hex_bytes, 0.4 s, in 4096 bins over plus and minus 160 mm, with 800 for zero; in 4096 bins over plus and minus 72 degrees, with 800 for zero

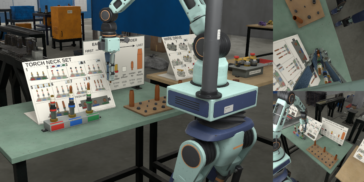R -122 382 1581, 1 100 0, 50 0 -86, 11. Base. Camera 586, 0 28 96, 100 0 0

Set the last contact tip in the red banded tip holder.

2537EF7548017F1633FFF800800800
